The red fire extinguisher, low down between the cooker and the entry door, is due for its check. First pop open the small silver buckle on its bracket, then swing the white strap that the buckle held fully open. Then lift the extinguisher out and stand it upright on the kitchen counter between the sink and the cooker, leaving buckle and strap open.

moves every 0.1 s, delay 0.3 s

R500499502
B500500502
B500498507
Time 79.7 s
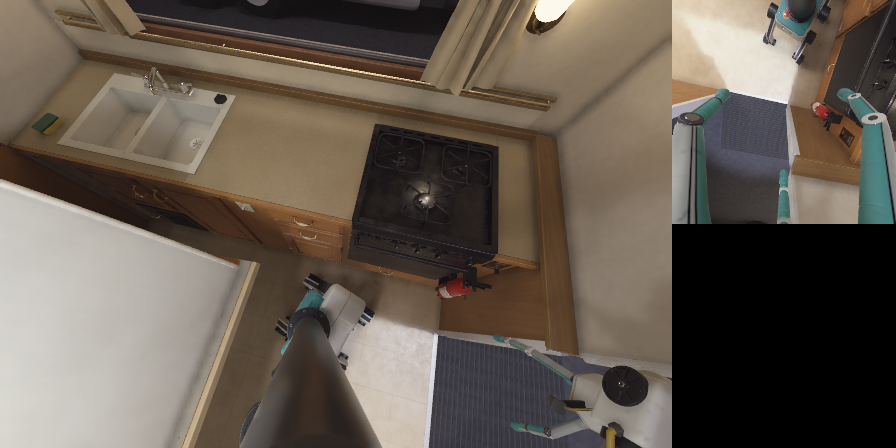C569 R608661219500600500552500585175t500404700i583548700m417548700e541604159 E621569

B500496513
R499499501 B500495520
B500493528
B501491535
B501490541
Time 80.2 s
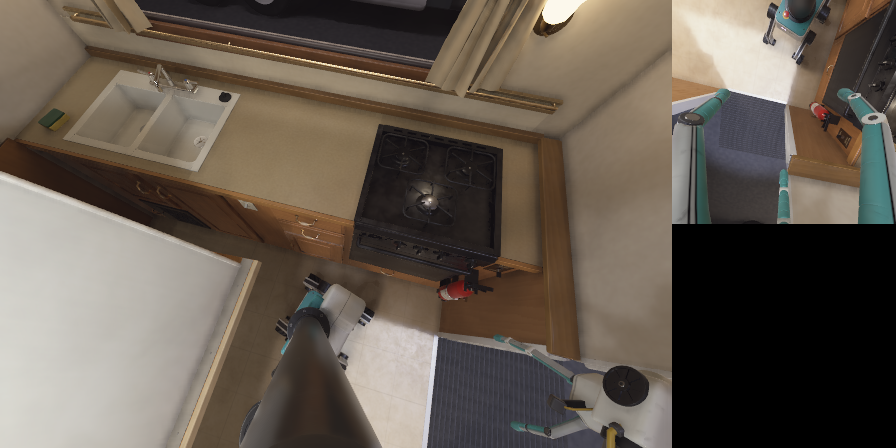C569 R608661219500600500552500585175t500404700i583548700m417548700e540604158 E621569

B501489546
B500487552
B501486558
B501484564
B501483568
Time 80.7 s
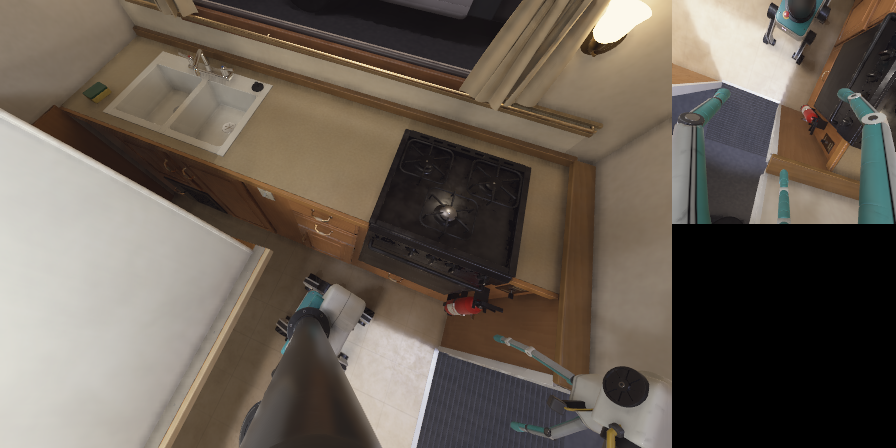C569 R608661219500600500552500585175t500404700i583548700m417548700e539604158 E621569

B501482572
B502481575
B502480579
B502480582
B502480584
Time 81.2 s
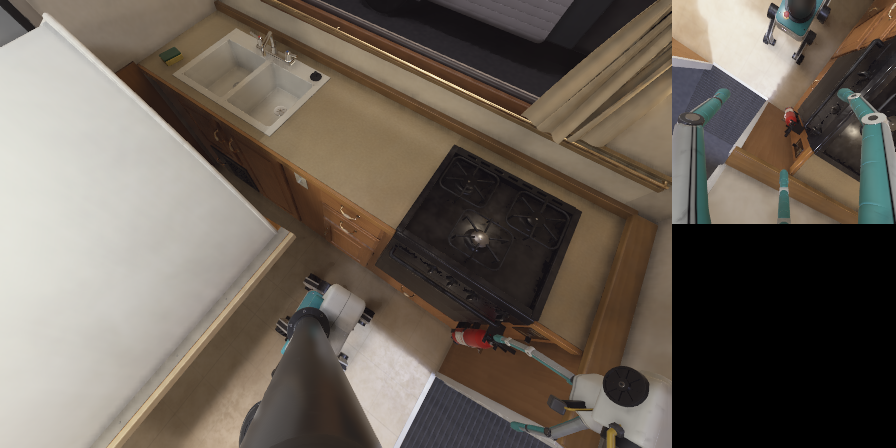C569 R608661218500600500552500585175t500404700i583548700m417548700e540604158 E621569

B502479585
B502479586
B502479586
B502479586
B502478586
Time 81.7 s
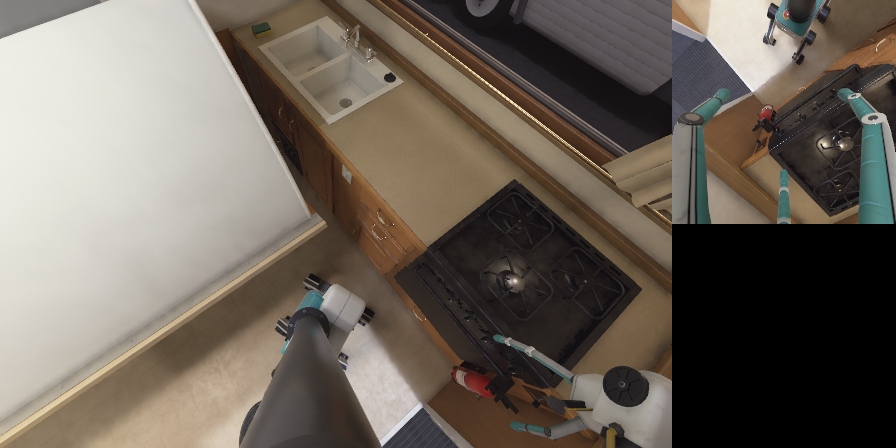C569 R608661219500600500552500585175t500404700i583548700m417548700e540604158 E621569

B502479585
B501480582
B501480580
B502481577
B502482573
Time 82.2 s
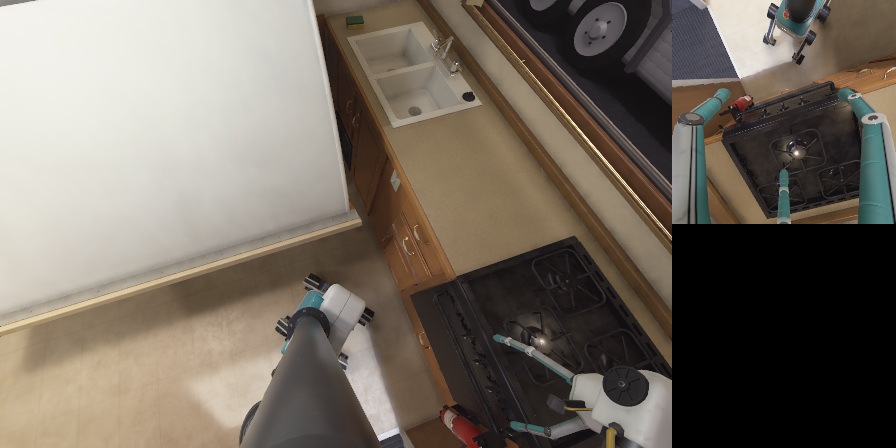C569 R608661219500600500552500585175t500404700i583548700m417548700e541604159 E621569

B501483569
B501484565
B501485560
B501486555
B501488549
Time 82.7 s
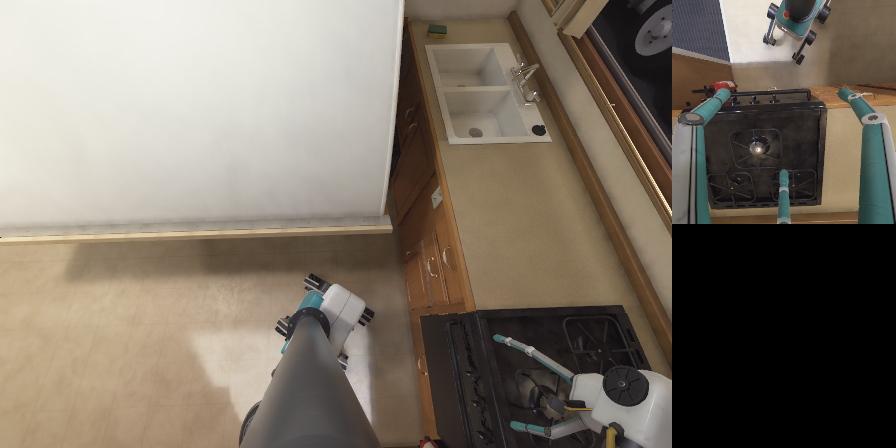C569 R608661219500600500552500585175t500404700i583548700m417548700e541604159 E621569

B501489543
B500491537
B500493530
B500495523
B500496516
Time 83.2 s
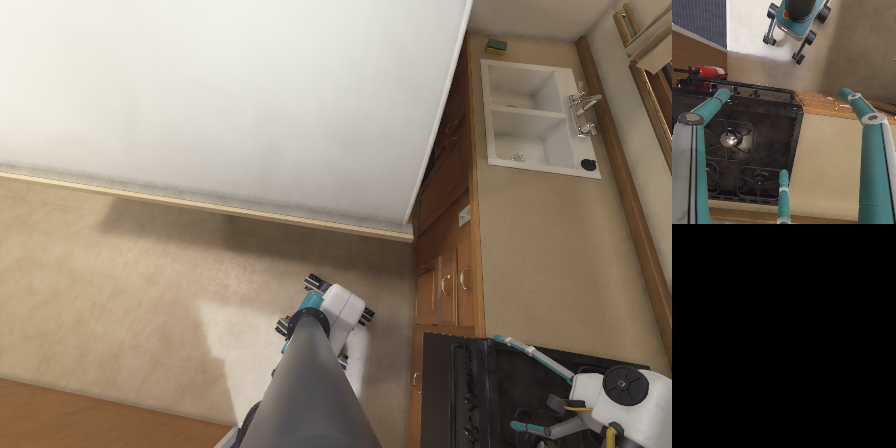C569 R608661219500600500552500585175t500404700i583548700m417548700e541604159 E621569

B500497510
hold
hold
hold
hold
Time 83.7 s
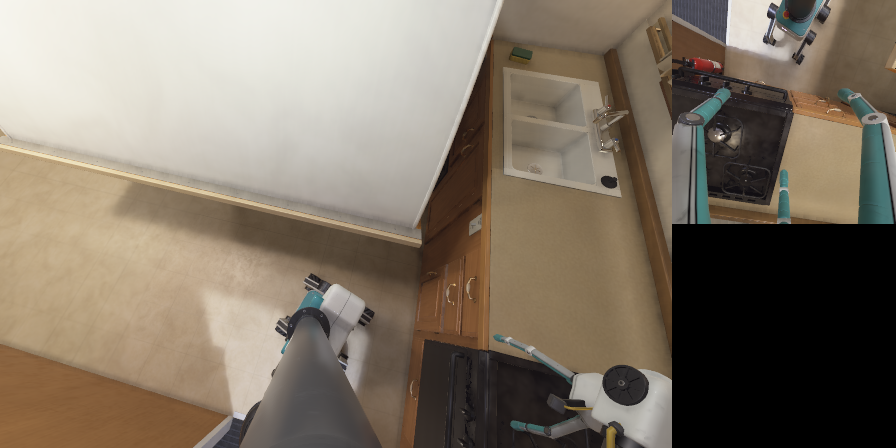C569 R608661219500600500552500585175t500404700i583548700m417548700e541604159 E621569

E497500
E483499
E461498
E433496
E406495
E380493
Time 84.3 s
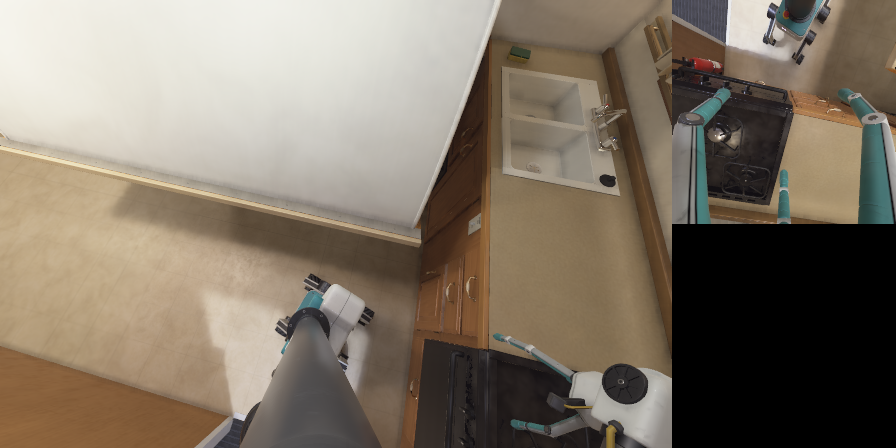C569 R609661222500600500549500587175t500404700i583548700m417548700e543604160 E619569

E359492
E342491
E331490
E325490
E326490
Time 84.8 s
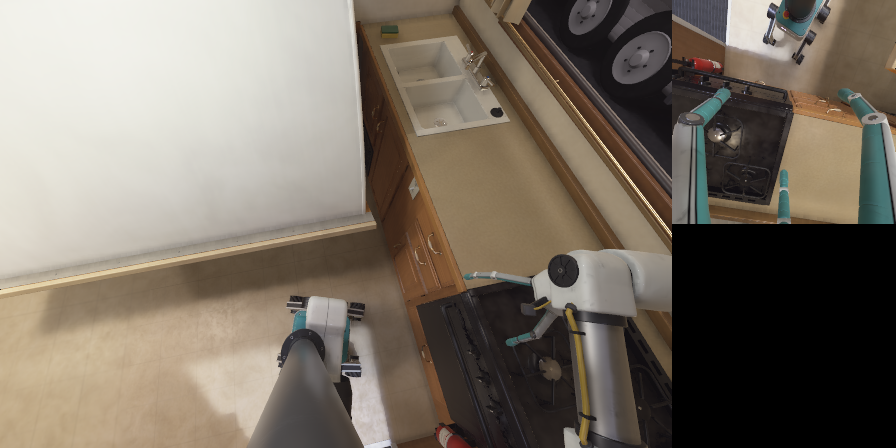C567 R603662273500600500503500600175t500404700i583548700m417548700e574605188 E592567

E332491
E345491
E362492
E385493
E411495
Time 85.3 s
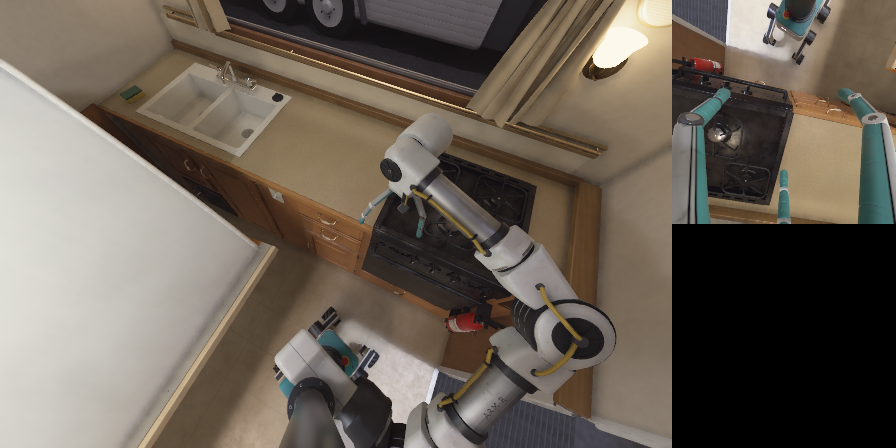C564 R525662341500600500418500557175t500404700i583548700m417548700e581606270 E534564

E441497
hold
hold
hold
hold
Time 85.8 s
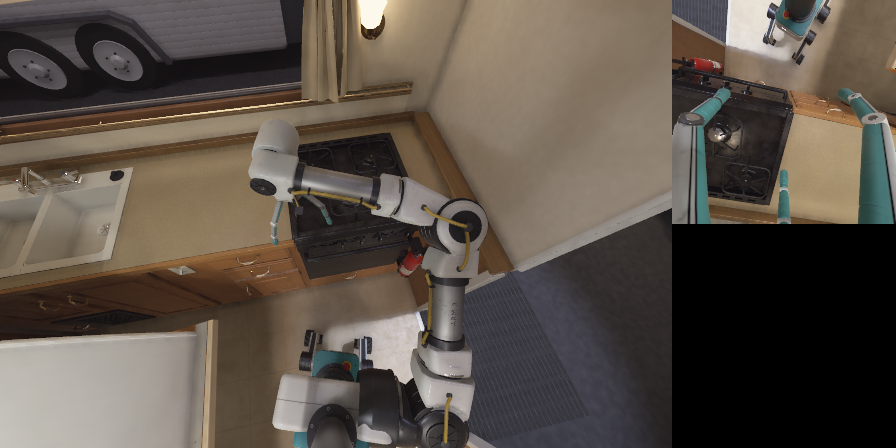C563 R470663339500600500400500509175t500404700i583548700m417548700e554606305 E505562

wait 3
R502503496499499500500
R506508493497498500500
R514518487494495501500
R522528482490492503500
R530539476487490506500
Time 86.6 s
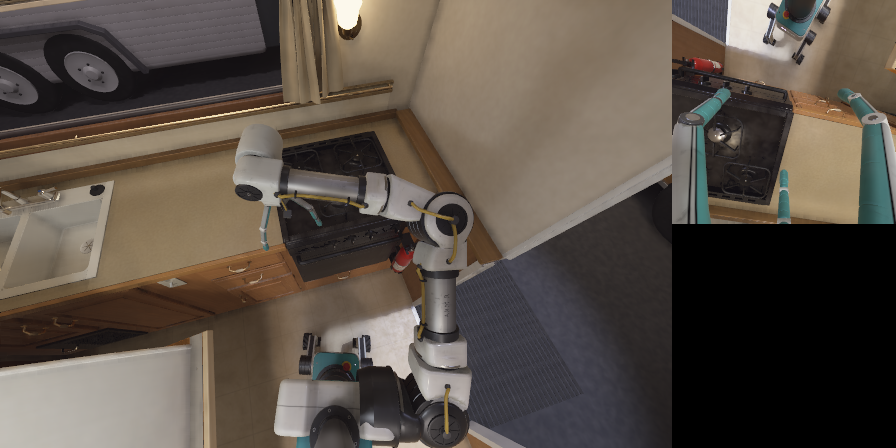C563 R465663337500600500400500504175t500404700i583548700m417548700e551606307 E502562

R535547472484489509500e556541513
R538553469485489513500e566549510
R538556467486489517500e573556504
R537559467489491520500e577562497
R536561469491492522500e581566488
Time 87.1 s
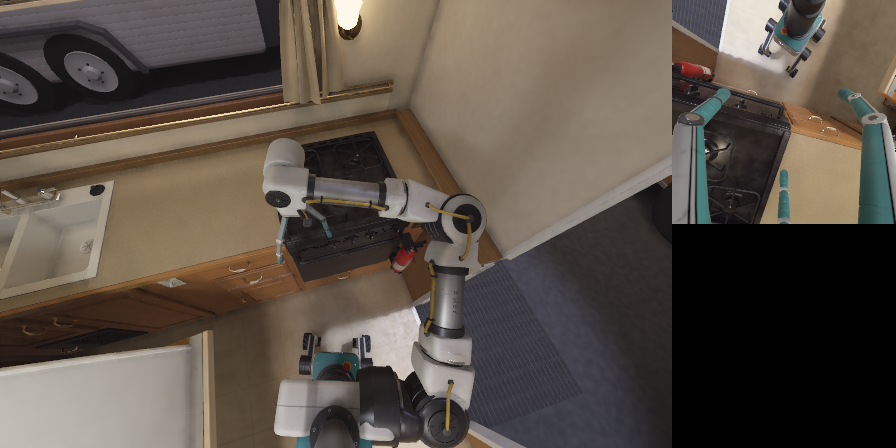C563 R474674329495599487400494494175t500404700i583548700m417548700e564615311 E502562

R533563470494494524500e581567478
R531565470497496525500
R529568472501499525500
R527569474503501524500
R525571476505504522500e565560443
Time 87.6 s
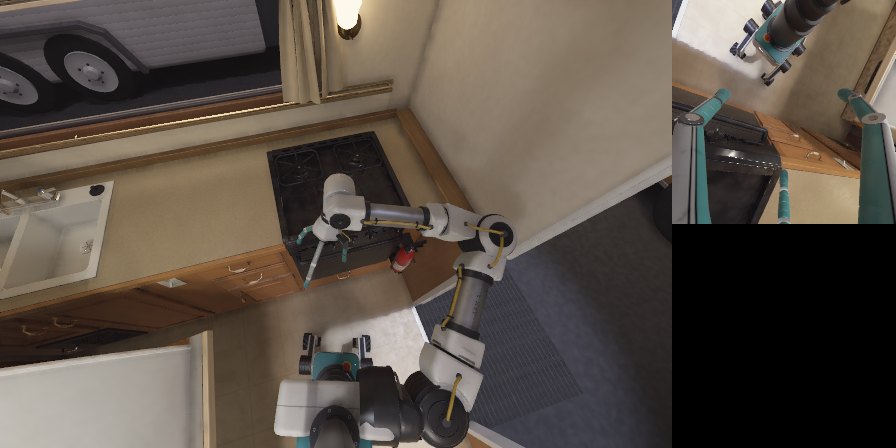C563 R486697316472591471407467484175t500404700i583548700m417548700e593638309 E502562

R523572479506506521500e557554439
R521572482506509519500
R520573485506511517500
R520573490506513514500
R521573493505516511500
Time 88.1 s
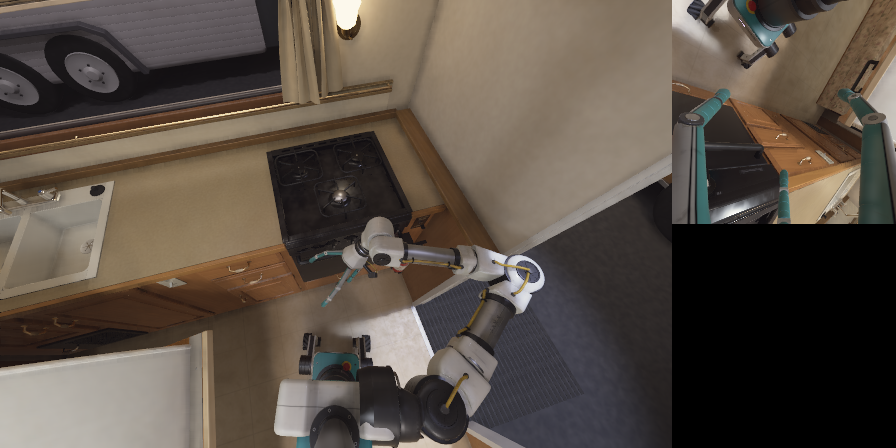C563 R495724308444579474422439484175t500404700i583548700m417548700e620663291 E502562

R522573497503518508500
R524572500501520506500e515524458
R527571503499521505500e511521463
R530569506498523503500e508520467
R534566509497524502500
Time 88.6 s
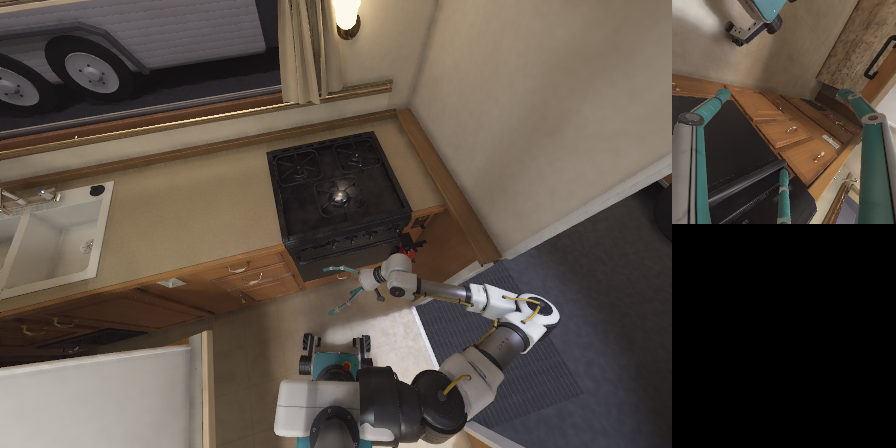C562 R502752305427568491433426492175t500404700i583548700m417548700e632680269 E502562

R536562511496525501500
R540558512495526500500
R542555512495526500500
R545551512495526499500
R547548513495526499500
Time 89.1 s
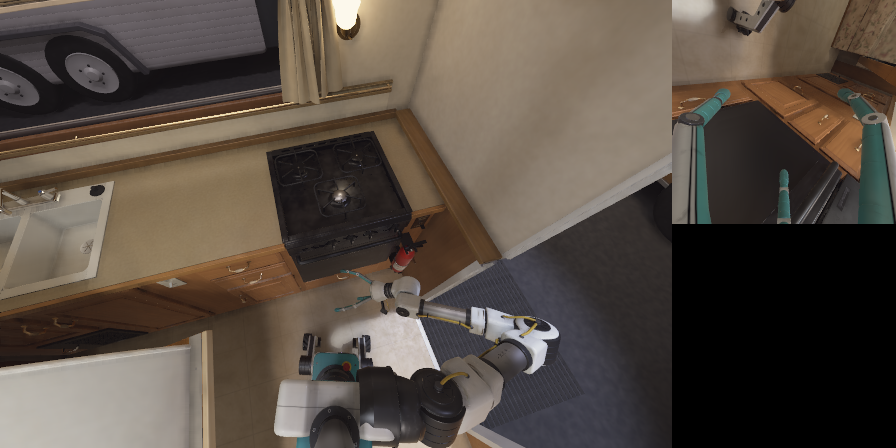C562 R515782311424564514438423517175t500404700i583548700m417548700e635690254 E502562

R550545513495526499500
R552543513496526498500
R554541513496527498500
R557540513496527497500
R560538513496527497500
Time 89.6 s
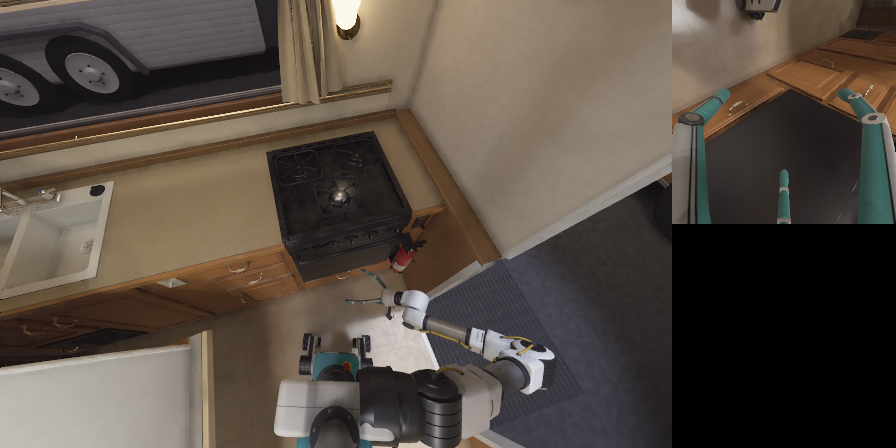C562 R534802318433566534448426543175t500404700i583548700m417548700e634701239 E502562

R561537513496527497500
R562535513496527497500
R563534512497526497500
R564532512497526497500
R563531512497525496500
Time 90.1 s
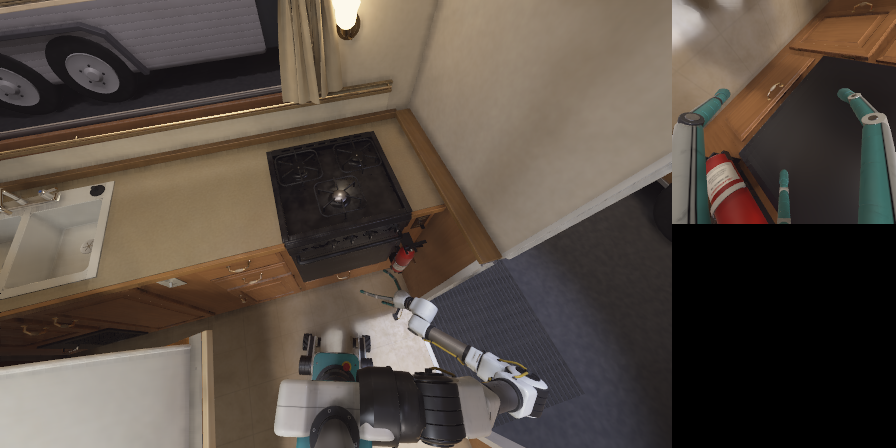C562 R557818324450571550465431563175t500404700i583548700m417548700e628713223 E502562

R559527511497523496500
R552523509497520497500
R540517506498516497500
R528511505498511498500
R516506502499507498500
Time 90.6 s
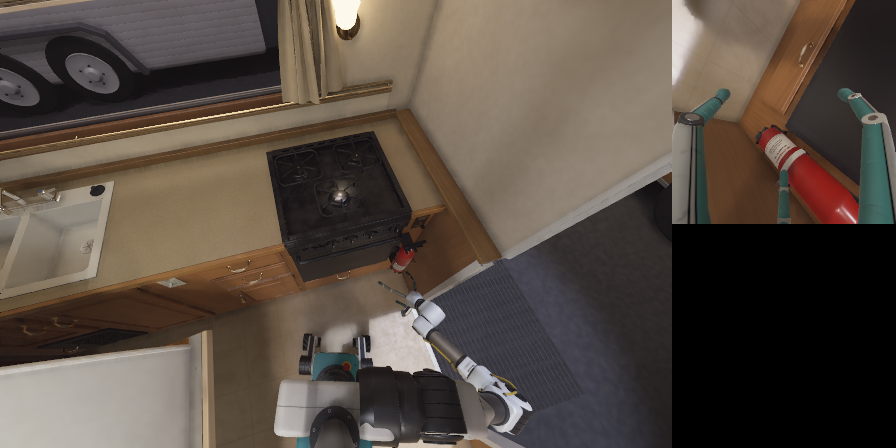C562 R581830330469574559484435574175t500404700i583548700m417548700e621721215 E502562

hold
hold
hold
hold
hold
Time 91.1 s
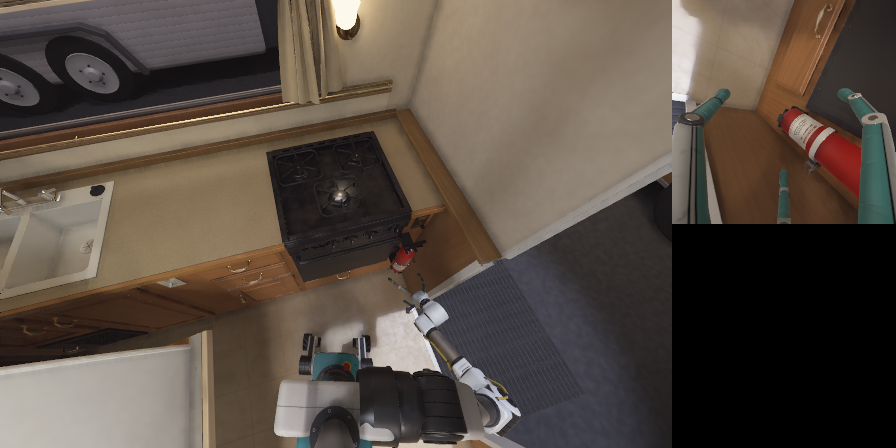C562 R593835332480577561494437577175t500404700i583548700m417548700e616726213 E502562

hold
R498497500
hold
R498497500
hold
hold
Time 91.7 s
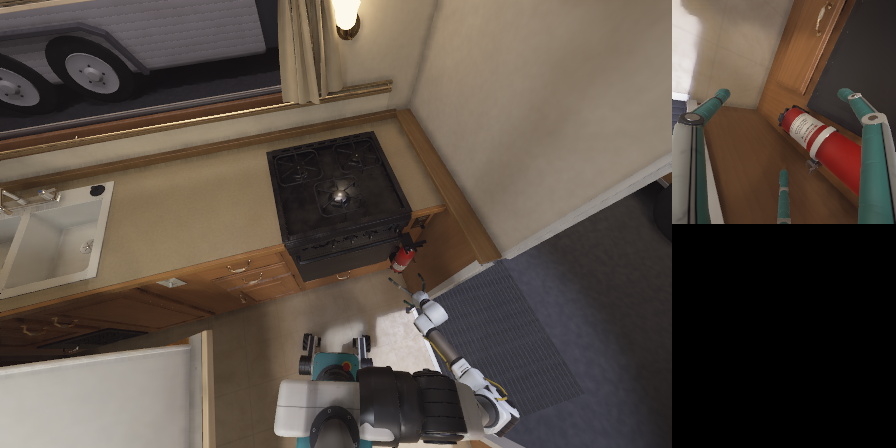C562 R593835332481577561494437577175t500404700i583548700m417548700e616726213 E502562

R498499505
R496500511
R494501520
R492503528
R492503533
R491503535
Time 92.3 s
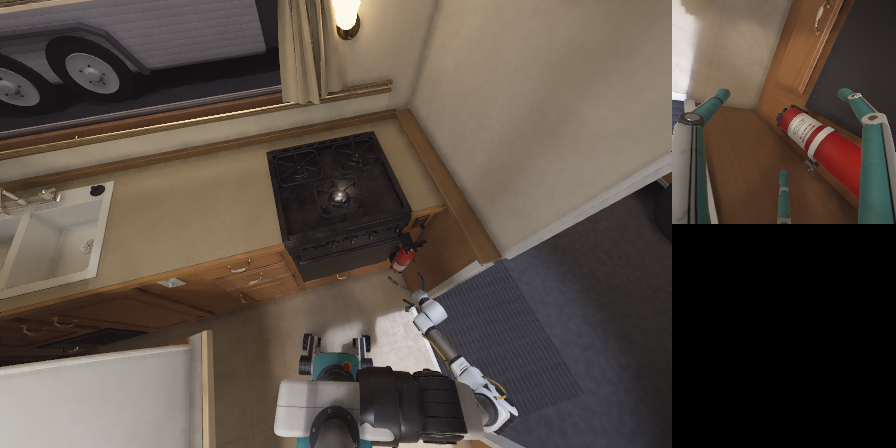C562 R593835334481577561494437577175t500404700i583548700m417548700e615726214 E502562

R492497530500500500500
R493491524
R496485515
R497481509
R498480506
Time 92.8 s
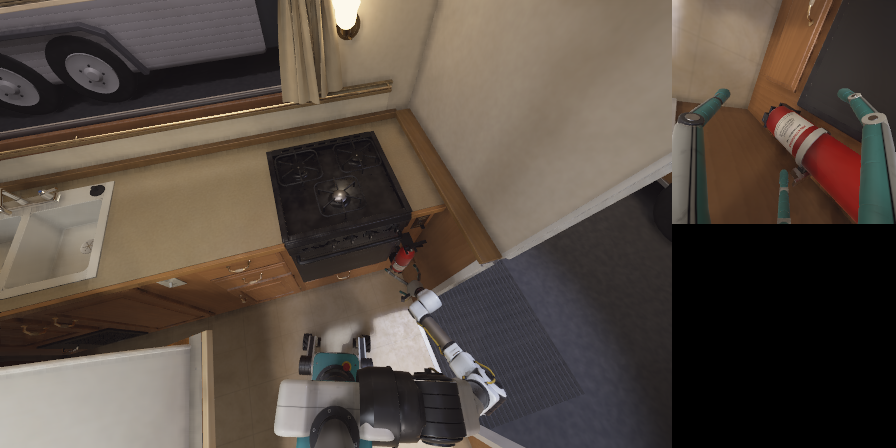C562 R589836347481577561494437577175t500404700i583548700m417548700e613730226 E502562

R498480507
R496482508m500505499
R496484510
R495485512m501506499
R496487513
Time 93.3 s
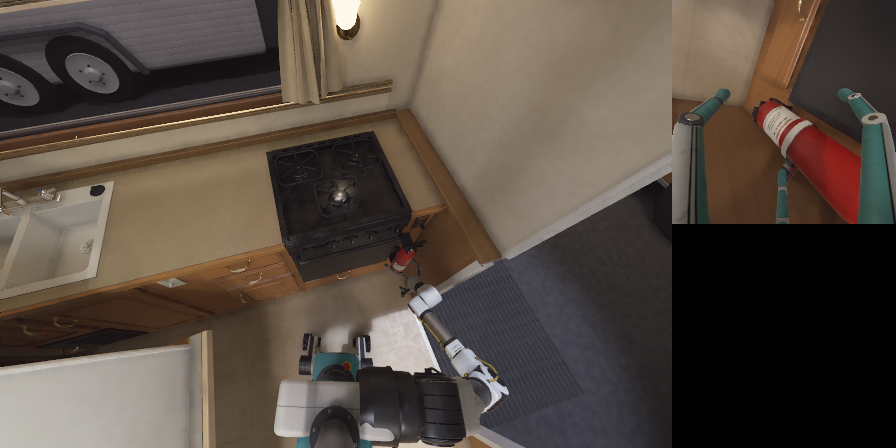C562 R589829350481577561495437577175t500404700i583548700m416545700e615728226 E502562

R495489514
R495491514m501502500
R495493514
R496495513m501501501
R496496510
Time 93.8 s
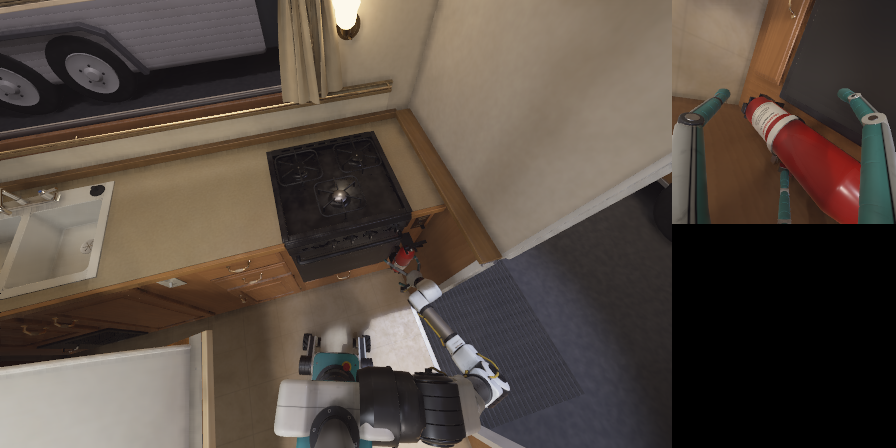C562 R587825355481577561494437577175t500404700i583548700m416549699e615727230 E502562

R498497507
R501498503m500501500
R506499501
R510500500m500501499
R514502500
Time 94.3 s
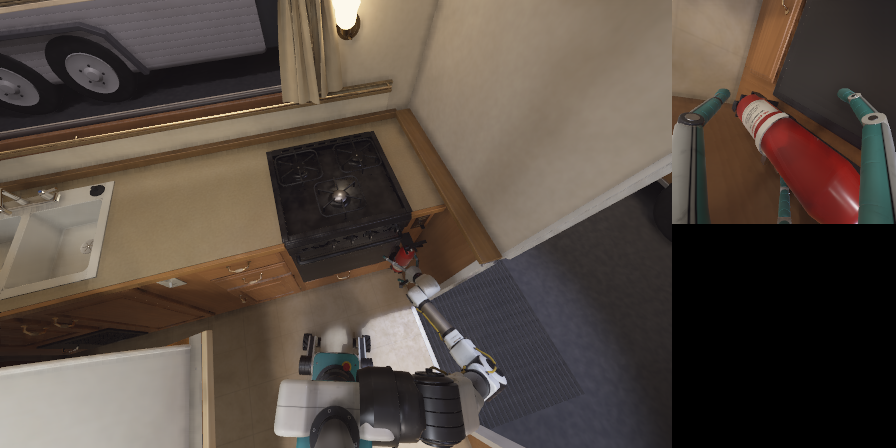C562 R587824359481577561494437577175t500404700i583548700m417549700e615728233 E502562

R513505499m499499500
R511509499m499499500
R506513499
R502514499
R500514500
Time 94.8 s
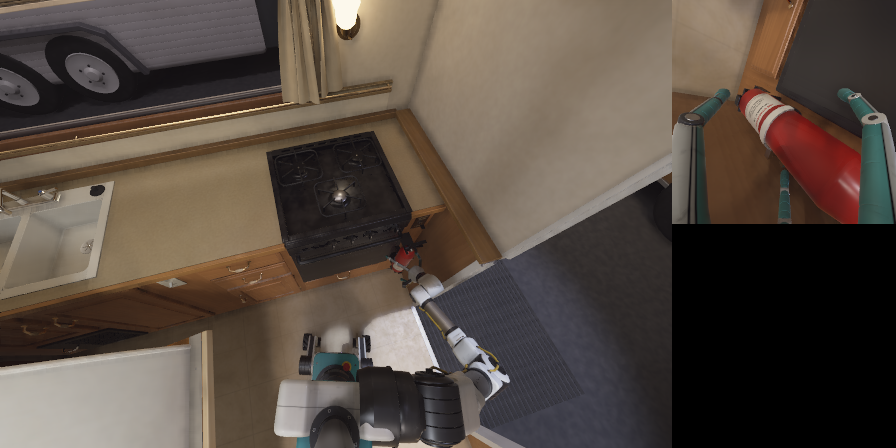C562 R591825359481576562494437577175t500404700i583548700m417549700e616726234 E502562

R499511500
R499507499
R499503499
hold
hold
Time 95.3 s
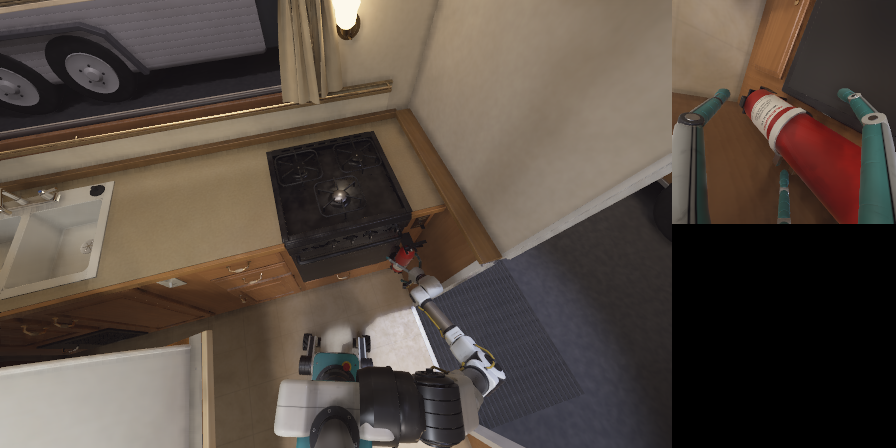C562 R592831359481576562494436577175t500404700i583548700m417548700e614728236 E502562

hold
R497499499
R495500498
R492500497
R491501496
R490501495
